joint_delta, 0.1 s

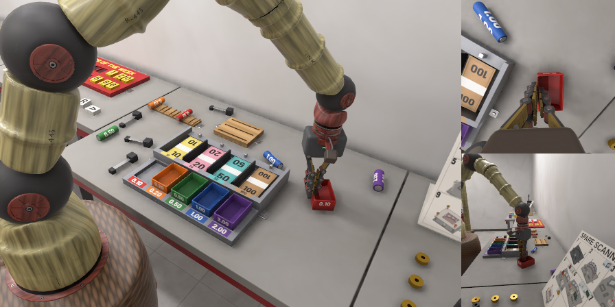R joints 5 22 29 85 0 44 -63, 635 -55 29, 0 0 -100, 85 -53 0, 2. Torso joints 191. Base. Camera 93 -507 630, 43 68 -60, 86 -51 4

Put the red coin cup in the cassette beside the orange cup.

R500484490503500523500498 B500500500
